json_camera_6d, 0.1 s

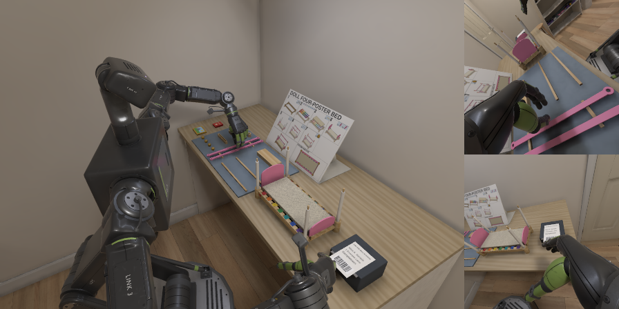R 179 275 737, -28 17 95, 95 -7 29, 96, tips 15 -12 123, 21 106 124, 4 106 125, -13 107 122, -28 104 102. L 26 -55 1425, 9 83 55, -47 -45 76, 18, tips 15 -30 124, 23 -63 125, 6 -63 125, -10 -40 66, -21 -39 60. Base. Camera 839, -7 -82 -57
{"right": {"position": [0.179, 0.275, 0.737], "rotation": [-0.116, -0.983, 0.142, 0.954, -0.070, 0.291], "gripper": 0.096, "thumb": [0.015, -0.012, 0.123], "index": [0.021, 0.106, 0.124], "middle": [0.004, 0.106, 0.125], "ring": [-0.013, 0.107, 0.122], "little": [-0.028, 0.104, 0.102]}, "left": {"position": [0.026, -0.055, 1.425], "rotation": [-0.879, 0.323, -0.352, -0.470, -0.451, 0.759], "gripper": 0.018, "thumb": [0.015, -0.030, 0.124], "index": [0.023, -0.063, 0.125], "middle": [0.006, -0.063, 0.125], "ring": [-0.010, -0.040, 0.066], "little": [-0.021, -0.039, 0.060]}, "base": [0.000, 0.000, 0.000]}

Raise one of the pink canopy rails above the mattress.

{"right": {"position": [0.179, 0.275, 0.737], "rotation": [-0.115, -0.983, 0.141, 0.954, -0.070, 0.291], "gripper": 0.096, "thumb": [0.015, -0.012, 0.123], "index": [0.021, 0.106, 0.124], "middle": [0.004, 0.106, 0.125], "ring": [-0.013, 0.107, 0.122], "little": [-0.028, 0.104, 0.102]}, "left": {"position": [0.023, -0.050, 1.451], "rotation": [-0.879, 0.324, -0.350, -0.469, -0.456, 0.756], "gripper": 0.018, "thumb": [0.015, -0.030, 0.124], "index": [0.023, -0.064, 0.125], "middle": [0.006, -0.064, 0.126], "ring": [-0.010, -0.040, 0.066], "little": [-0.021, -0.039, 0.060]}, "base": [0.000, 0.000, 0.000]}
